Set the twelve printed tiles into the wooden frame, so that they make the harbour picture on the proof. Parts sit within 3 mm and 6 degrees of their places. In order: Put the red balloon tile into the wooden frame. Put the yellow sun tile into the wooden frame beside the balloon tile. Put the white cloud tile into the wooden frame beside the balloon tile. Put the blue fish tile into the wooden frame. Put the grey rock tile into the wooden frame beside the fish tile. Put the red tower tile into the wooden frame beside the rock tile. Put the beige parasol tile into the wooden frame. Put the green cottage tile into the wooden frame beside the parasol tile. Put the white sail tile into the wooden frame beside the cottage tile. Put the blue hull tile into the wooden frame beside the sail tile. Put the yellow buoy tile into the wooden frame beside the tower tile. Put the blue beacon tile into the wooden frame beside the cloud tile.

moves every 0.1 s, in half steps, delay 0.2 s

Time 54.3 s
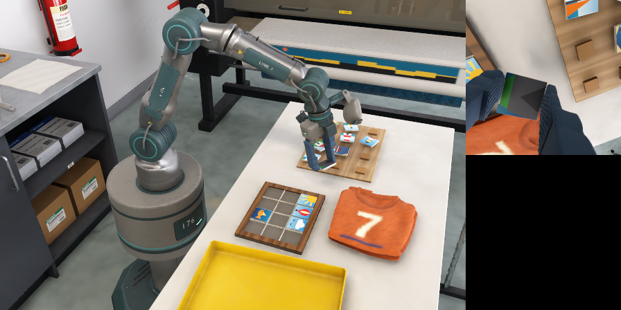C536 R560707523525597498581480555046e461613553

R430498455473432508500
R432500455474432510500
R435504456476434514500
R438506452478434515500
R439508449480434518500
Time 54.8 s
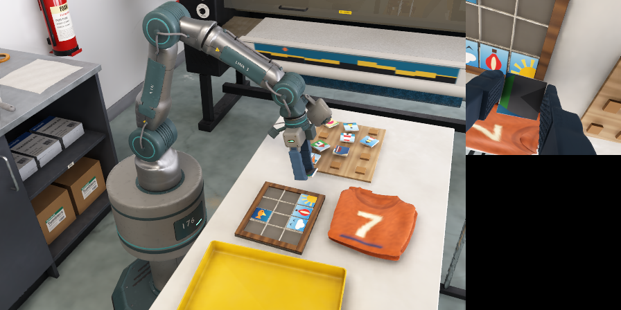C536 R543707512524597490536501593046e448609554

R439508449481434520500
R439510449482436522500
R438512448482436524500
R435516447486436527500
R435516447489436529500
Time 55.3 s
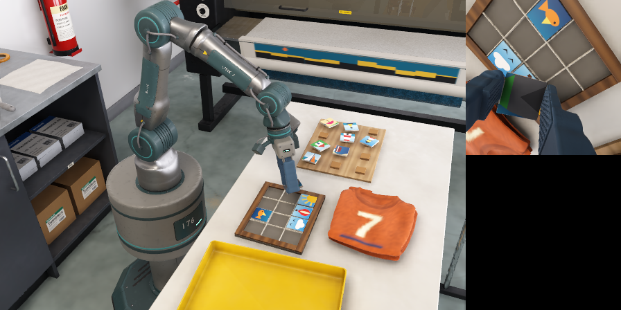C536 R528710499515598485478518596046e443608553

R433518447494438534500
R434520449496440535500
R432522450499442536500
R434522454501446535500
R441522464504454531500
